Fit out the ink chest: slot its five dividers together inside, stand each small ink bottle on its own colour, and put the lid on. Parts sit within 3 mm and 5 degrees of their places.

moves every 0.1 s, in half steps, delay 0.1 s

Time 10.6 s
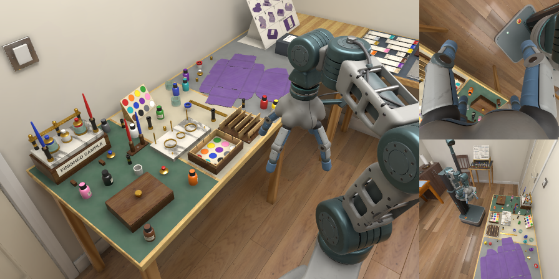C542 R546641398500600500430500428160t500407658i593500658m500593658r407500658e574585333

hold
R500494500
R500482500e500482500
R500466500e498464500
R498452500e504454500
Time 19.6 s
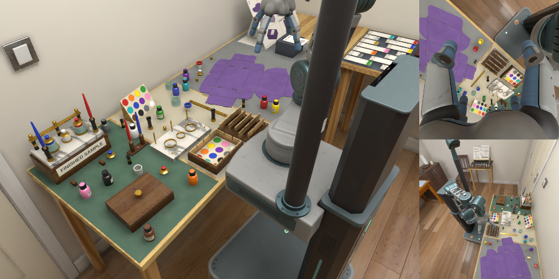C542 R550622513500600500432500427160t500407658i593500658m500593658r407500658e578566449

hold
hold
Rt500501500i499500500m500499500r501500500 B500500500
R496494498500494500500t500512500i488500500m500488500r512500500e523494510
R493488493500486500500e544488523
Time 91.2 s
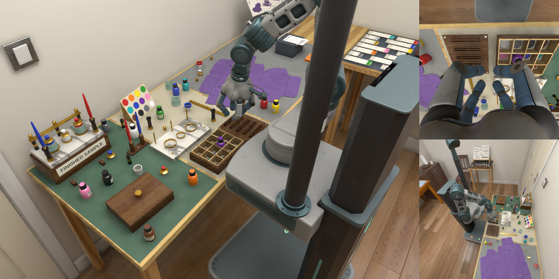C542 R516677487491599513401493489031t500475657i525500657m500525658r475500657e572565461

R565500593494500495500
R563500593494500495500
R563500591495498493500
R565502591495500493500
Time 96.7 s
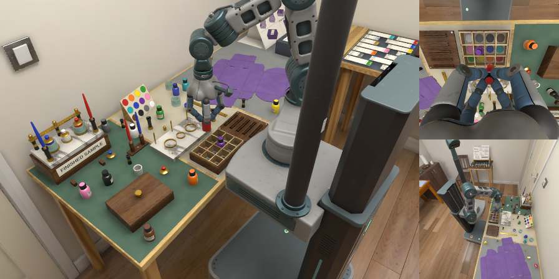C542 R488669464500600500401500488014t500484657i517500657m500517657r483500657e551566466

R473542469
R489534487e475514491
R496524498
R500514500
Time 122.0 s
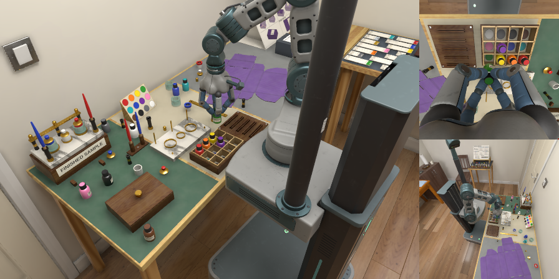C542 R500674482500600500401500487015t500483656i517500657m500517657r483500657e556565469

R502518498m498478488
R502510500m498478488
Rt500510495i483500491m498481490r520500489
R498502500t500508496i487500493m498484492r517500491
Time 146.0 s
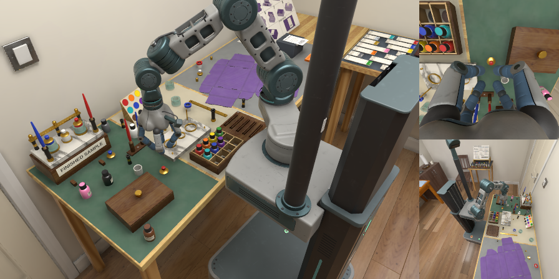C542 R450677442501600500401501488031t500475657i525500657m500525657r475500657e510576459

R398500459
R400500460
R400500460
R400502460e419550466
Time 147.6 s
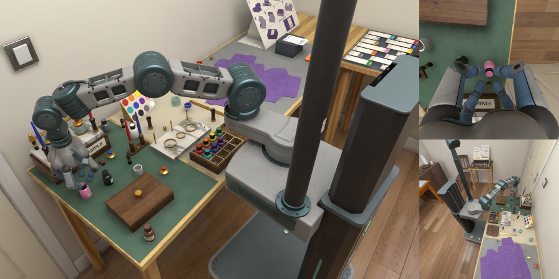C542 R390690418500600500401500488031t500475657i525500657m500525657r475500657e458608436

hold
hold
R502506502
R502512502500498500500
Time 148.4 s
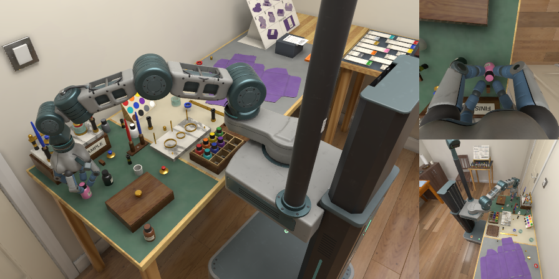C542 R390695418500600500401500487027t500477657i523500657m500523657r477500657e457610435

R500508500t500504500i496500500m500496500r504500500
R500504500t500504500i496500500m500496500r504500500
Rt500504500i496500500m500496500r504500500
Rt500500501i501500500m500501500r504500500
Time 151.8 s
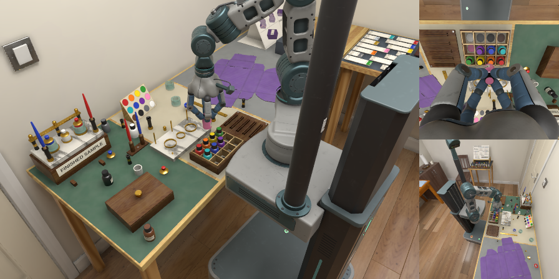C542 R493667468499600500401499487015t500483656i517500657m500517657r483500656e555564468

R569538533
R544540523
R521536512e491504491
R508526505e487506493
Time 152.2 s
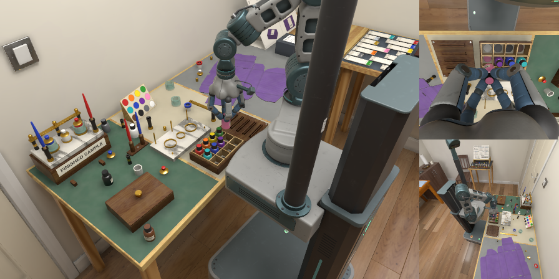C542 R507674475500600500401500487015t500483656i517500657m500517657r483500656e564564467

R504516498e488506495
R498510500
R498506500
hold
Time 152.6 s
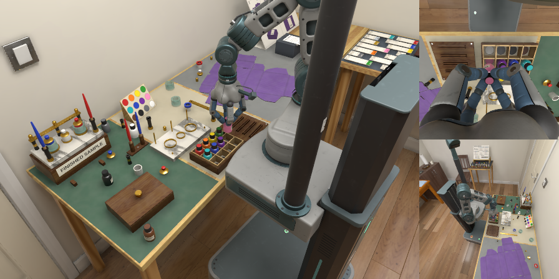C542 R508679476500600500401500487015t500483656i517500657m500517657r483500656e561565466

hold
hold
R498506500
R496514500498502500500
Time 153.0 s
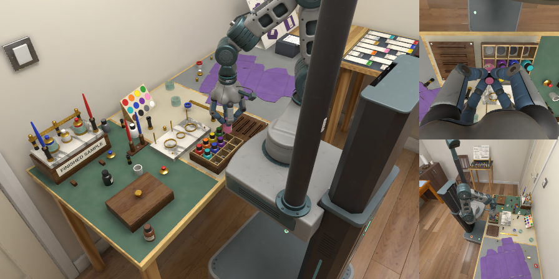C542 R508679476500600500401500487015t500483656i517500657m500517657r483500656e561565466

R498524500
R500532500
R500538498t500512494m501478488r519500489
R500538498
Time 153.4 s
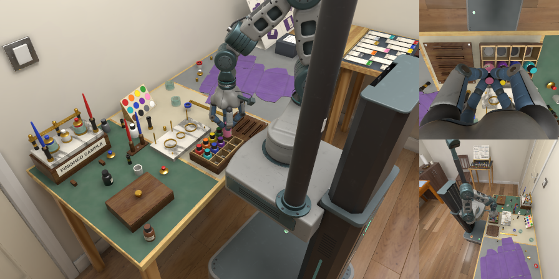C542 R508685476500600499401500488015t500483656i517500657m500517657r483500656e556566467

R500536500e476514500
R500532500e478516500
R500526500e482512500
R498520500e486508503
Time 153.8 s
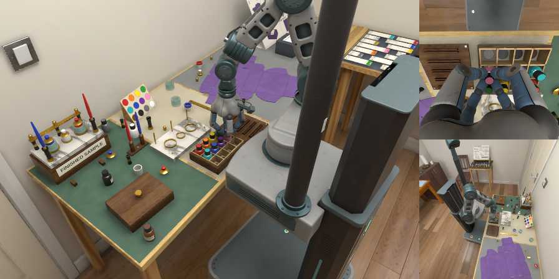C542 R508692475500600499401500488015t500483656i517500657m500517657r483500656e550569468

R500512500
R502508500t500509495i484500491m501484491r515500492
Rt500503499i494500498m500494498r505500498
R500502500t500499500i501500500m500501500r499500500
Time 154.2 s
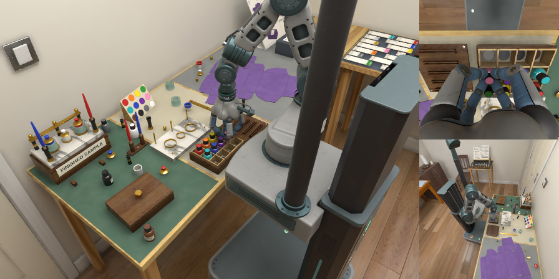C542 R508695475500600499401500488015t500483656i517500657m500517657r483500656e548570468

Rt500497500i503500500m500503500r497500500
Rt500497500i503500500m500503500r497500500
hold
Rt500499500
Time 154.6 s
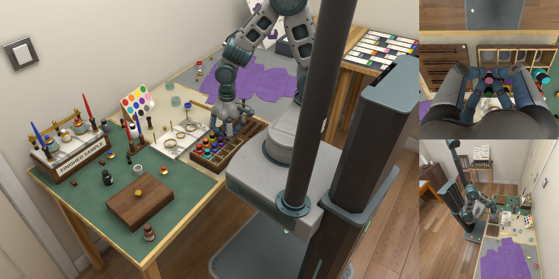C542 R508695475500600499401500488022t500480657i521500657m500520657r480500657e547570468

R500498500t500499500i502500500m500502500r498500500
R500486500t500498500m500502500
R500468500m500502500r498500500
R496448496t500498501i501500500r498500501
R491438485
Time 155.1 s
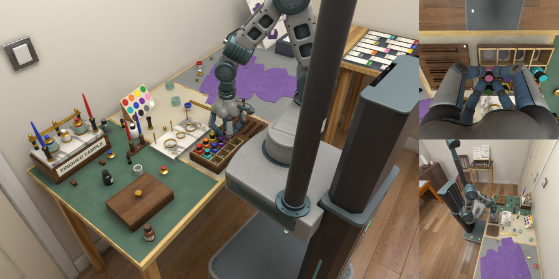C542 R508692475500600499401500488026t500478657i523500657m500523657r478500657e550569468

R476442461
R462454440t500498500i502500500m500502500r498500500
R452468421
R445480412t500499500
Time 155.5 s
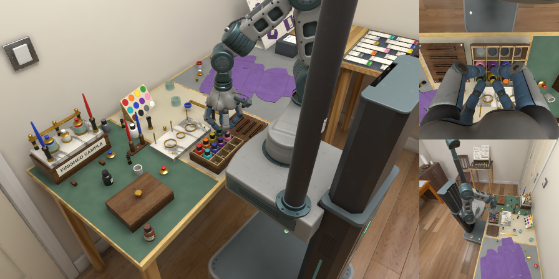C542 R503680468500600499401500488028t500476658i523500657m500523657r476500658e556566465

R443492408500500500500e441502492
R443498408e431502489
R443500408e429506483
R443500406e426508478
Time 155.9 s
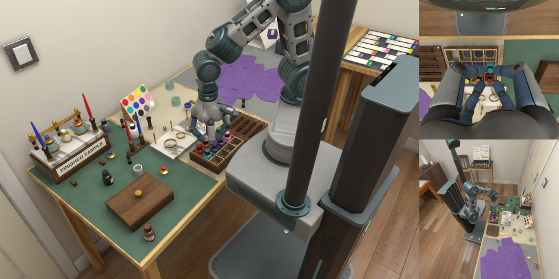C542 R491677449500600500401500488031t500475658i525500657m500525657r475500657e545566463

R443500406
R441500408
R443500408
R445500408
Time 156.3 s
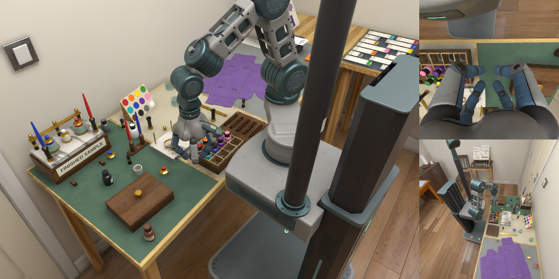C542 R479677428501600500401501488031t500475658i525500657m500525657r475500657e529569457

R443500408
R443500408
R443500408
R443502406
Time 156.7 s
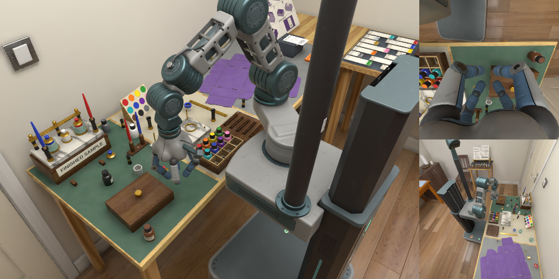C542 R467677408501600500401501488031t500475658i525500657m500525657r475500657e514574446

R443508408e442538442
R445516410e440544438
R452526421e446542442
R461536434
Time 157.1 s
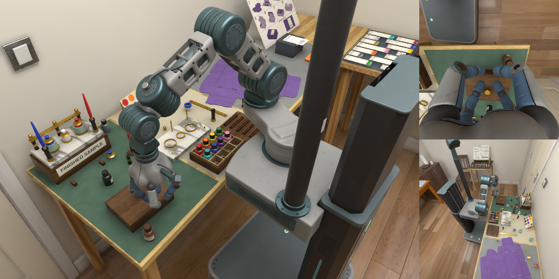C542 R455679388501600500401501488031t500475658i525500657m500525657r475500657e501582433

R474540457
R486538478
R495528493
R498518500
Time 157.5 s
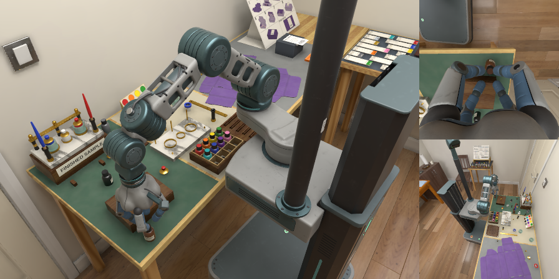C542 R449687378501600500401501488031t500475658i525500657m500525657r475500657e493589425

R502510502
R502506500
R500502500
hold
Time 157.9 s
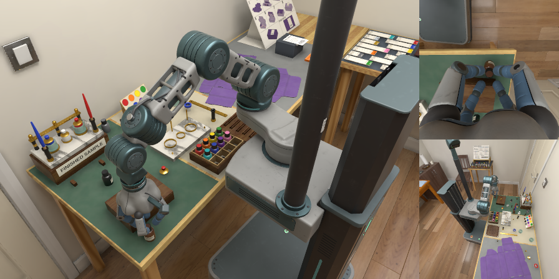C542 R448690378500600499401500488031t500475658i525500657m500525657r475500657e492590424

hold
hold
R502506500502500500500
R500514500
R500522498
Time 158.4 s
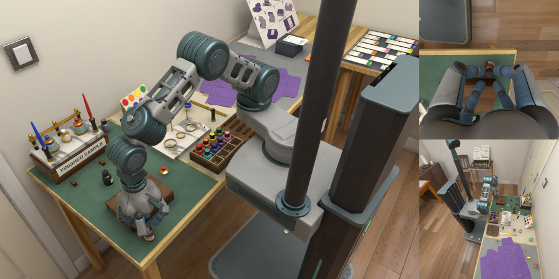C542 R449691378500600500401500488031t500475658i525500657m500525657r475500657e492590424

R500524500t500505500i496500500m500495500r505500500
R500522500
R500516500t500505500i496500500m500495500r505500500
R500510500t500505500i496500500m500495500r505500500
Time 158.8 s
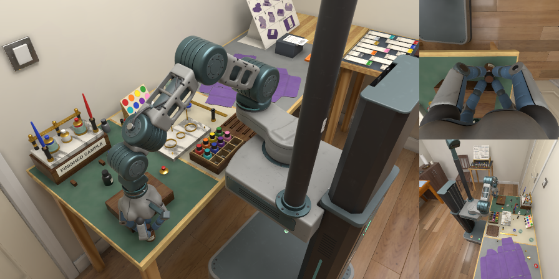C542 R448696378500600500401500488023t500479658i522500657m500521657r479500657e491592422

Rt500505500i496500500m500495500r505500500
Rt500501500i496500500m500498500r505500500
Rt500502499i499500499m500498499r502500499
Rt500508496i491500496m500489495r510500495
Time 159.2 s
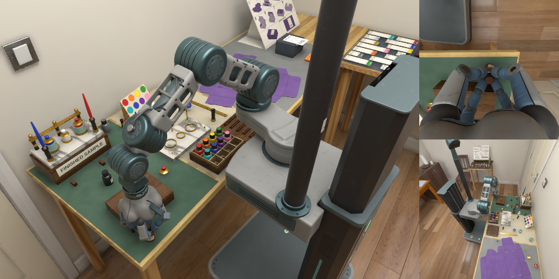C542 R448696378500600500401500488018t500482658i519500658m500519658r482500658e491593422

Rt500513493i483500491m500481490r518500490
R500498500t500516492i478500488m500477487r522500487
R500484500t500515492
R502466502
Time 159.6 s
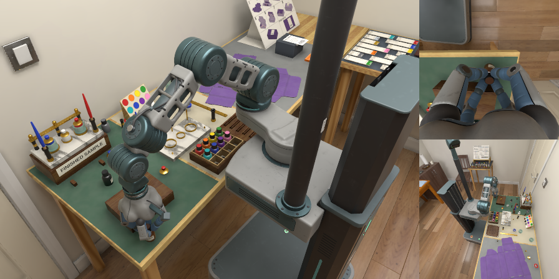C542 R448696378500600500401500488015t500484657i517500657m500517657r483500657e491593422

R504444504
R505426511t500513493i482500489m500480488r519500489
R511414529t500514492i480500488m500478487r521500488
R519414550
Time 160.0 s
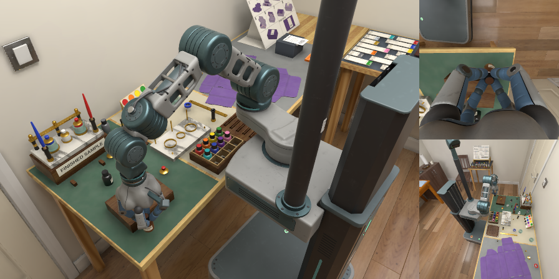C542 R449683379500600500401500488015t500484657i517500657m500517657r483500657e494587425

R529428571
R536444584e560464566
R543460591
R551470594
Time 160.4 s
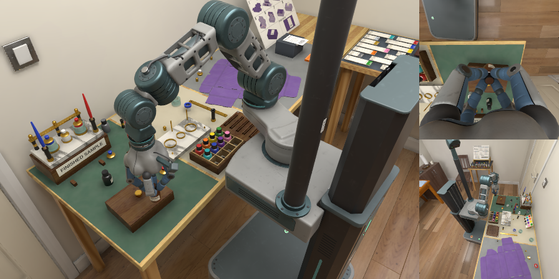C542 R456669395499600500401499488015t500484657i517500657m500517657r483500657e504578438

R555482592
R557490590
R561496591
R565498587
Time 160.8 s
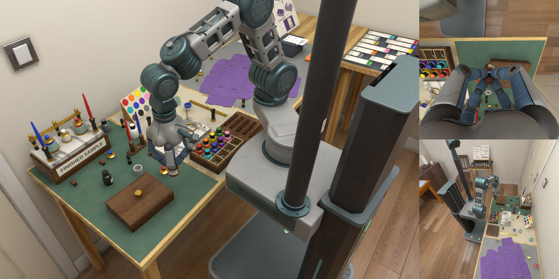C542 R468665415499600500401499488015t500484657i517500657m500517657r483500657e520571451

R570502584
R572506582
R574512578
R575518572
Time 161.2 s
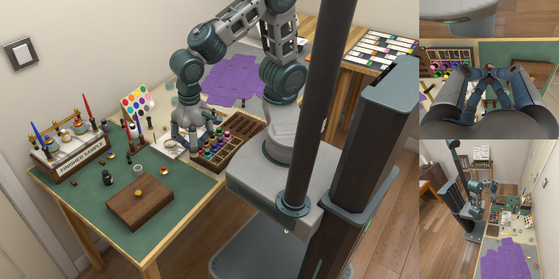C542 R483666433499600500401499488015t500484657i517500657m500517657r483500657e537566461

R568528561
R557538550e544498504
R539540532
R522536516
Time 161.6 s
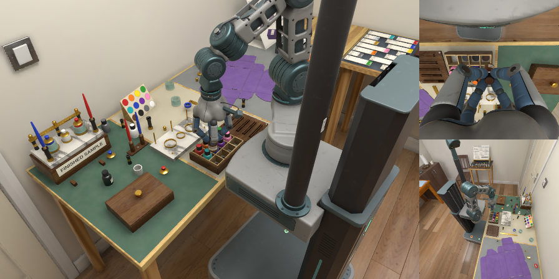C542 R496673445500600500401500488015t500484657i517500657m500517657r483500657e550565466

R505528507
R500518502t500512495i483500491m500481489r518500490
R500508500t500510495i485500492m500483490r516500491
R500504500t500510496i486500493m500484492r515500492
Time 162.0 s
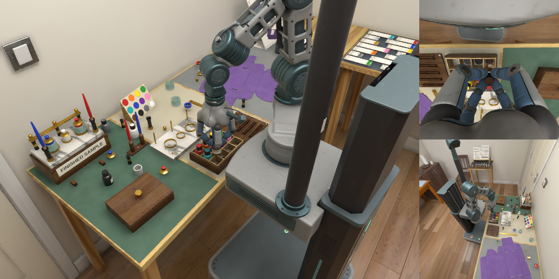C542 R498678447500600500401500488015t500483657i517500657m500517657r483500657e549565465

R500502500
hold
R500500500
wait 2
R500506500
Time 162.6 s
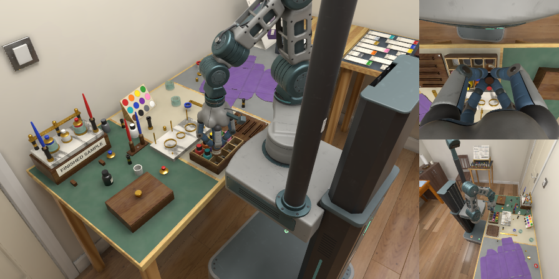C542 R498679447500600500401500488015t500483657i518500657m500518657r483500657e548565465

R498514500
R498524500498498500500
R500532500
R500536500500500500500
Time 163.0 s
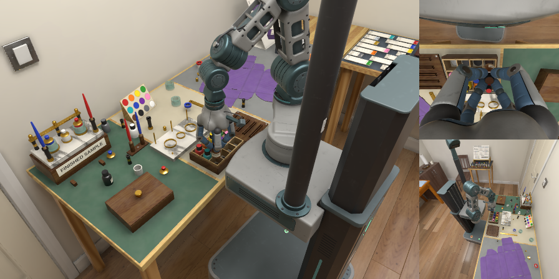C542 R498683447500600500401500487015t500483657i518500657m500518657r483500657e546566464

R500538500t500511494i484500491m500481489r517500490
R500536500t500513493i481500490m500479488r520500489
R500532500t500514492i479500488m500477486r522500487
R500526500t500514493m500477487
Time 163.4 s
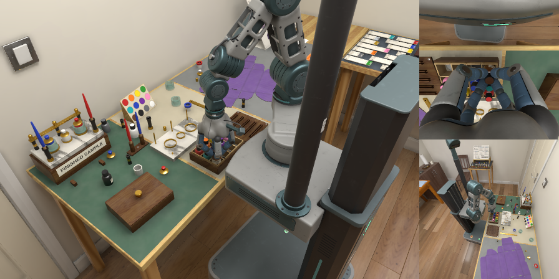C542 R498691447500600500401500488015t500484657i517500657m500517657r483500657e539568462

R500520500
R500512500
R500506500t500510495i484500492m500483491r516500491
R500504500t500504498i495500497m500494497r506500497
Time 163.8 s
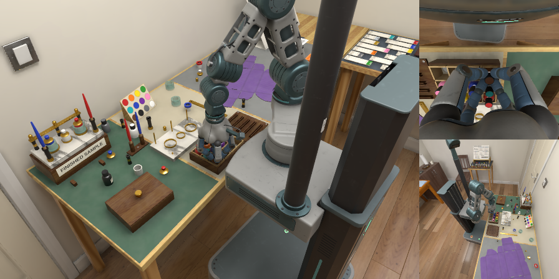C542 R498695447500600500401500488015t500484657i517500657m500517657r484500657e535569460

Rt500499500i501500500m500501500r499500500
Rt500497500i503500500m500503500r497500500
Rt500496500i504500500m500504500r495500500
hold
Rt500497500
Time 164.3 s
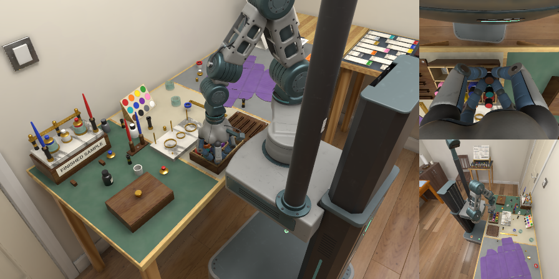C542 R498695447500600500401500488021t500480657i521500657m500520657r480500657e534569460

R500498500m500502500
R500484500r499500500
R500468500t500499500
R494448499i501500500r499500500
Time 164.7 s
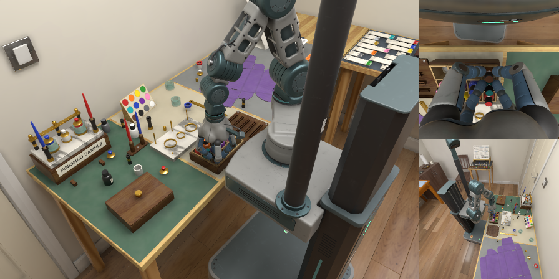C542 R498693447500600500401500488027t500477657i523500657m500523657r477500657e535569461

R480436498
R452442493
R425454486t500498500i502500500m500502500r498500500
R403470482
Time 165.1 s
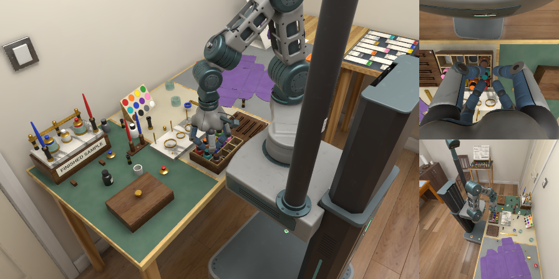C542 R491681446500600500401500488028t500477657i523500657m500523657r477500657e541566464

R393482481
R389492483
R389498483
R389500481e417530482
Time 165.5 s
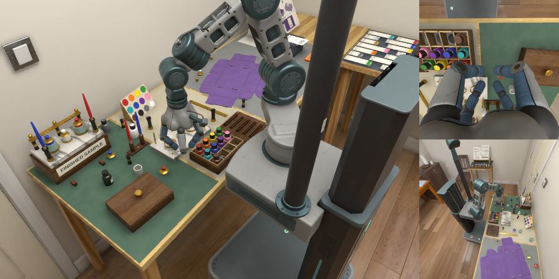C542 R468677442501600500401501488031t500475657i525500657m500525657r475500657e526569461

R389500481e416538479
R391500483
R391502483
R389502481
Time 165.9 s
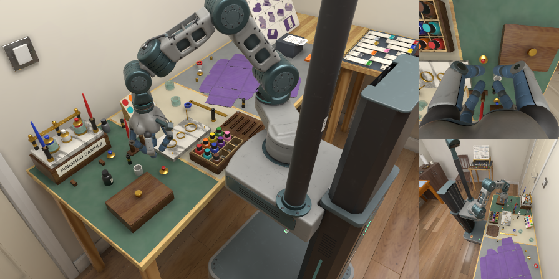C542 R444677438501600500401501488031t500475657i525500657m500525657r475500657e507577457

R389502481
R391506481
R393514481
R403526484
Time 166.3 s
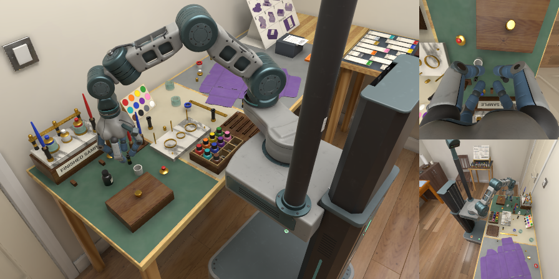C542 R421678434501600500401501488031t500475657i525500657m500525657r475500657e487585452

R417538486
R445542490
R472540495
R492530499
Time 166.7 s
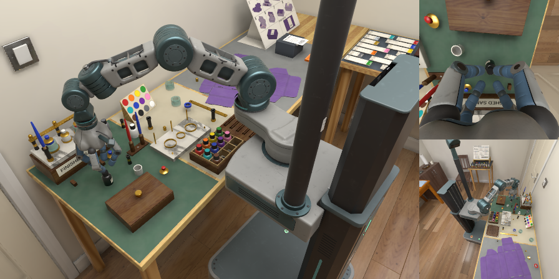C542 R405686431501600500401501488031t500475657i525500657m500525657r475500657e472596447

R498518500
R500510500
R500506502
hold
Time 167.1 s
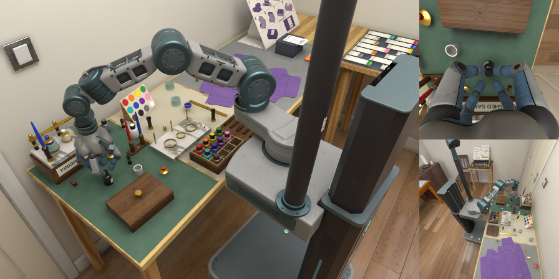C542 R405690431500600500401500488031t500475657i525500657m500525657r475500657e470598447

hold
hold
R502506500
R502514500
R502520500
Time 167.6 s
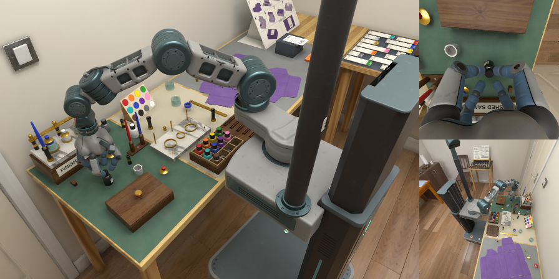C542 R405691431500600500401500488031t500475657i525500657m500525657r475500657e470599447

R502524500t500505500i496500500m500495500r505500500
R500522500
R500516500t500505500m500495500r505500500
R500510500t500505500i496500500m500495500r505500500
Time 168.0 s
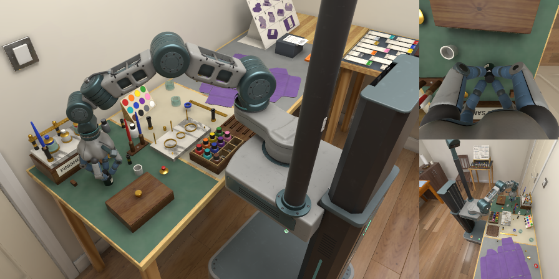C542 R405696431500600500401500488023t500479657i522500657m500521657r479500657e469601447

Rt500505500i496500500m500495500r505500500
Rt500505500i496500500m500498500r505500500
Rt500503499i497500499m500496498r503500499
Rt500508495i489500494m500487493r512500493
Rt500513492i481500489m500479488r520500488
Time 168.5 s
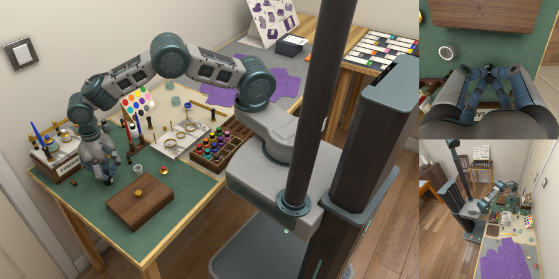C542 R405696431500600500401500488017t500483658i519500657m500519658r482500658e469601446

R500498500t500514492i479500488m500477487r522500487
R500482500r521500488
R500464500e510488503
R504442500r520500488e519478506
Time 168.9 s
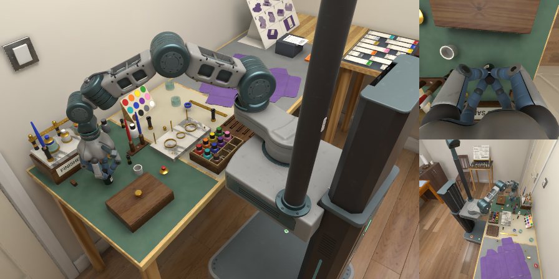C542 R405694431500600500401500488015t500484657i518500656m500518657r484500657e469600447

R514422503e529464509
R533412507
R557414514500500500500
R579428518
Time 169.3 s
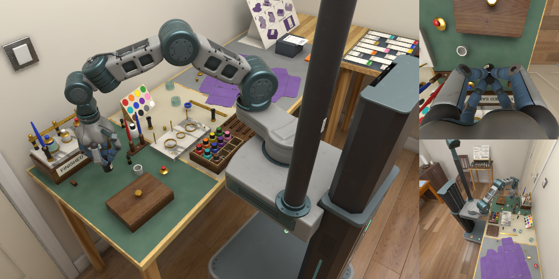C542 R410678432500600500401500488015t500484657i518500656m500518657r484500657e475593448

R592444521
R600460522
R606472525
R610482525
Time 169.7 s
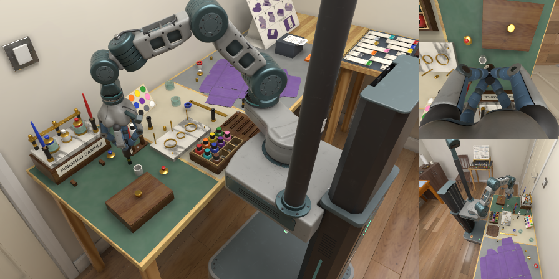C542 R430667437499600500401499488015t500484657i518500656m500518657r484500657e494580454

R610490525
R610496525
R610498525
R610502525
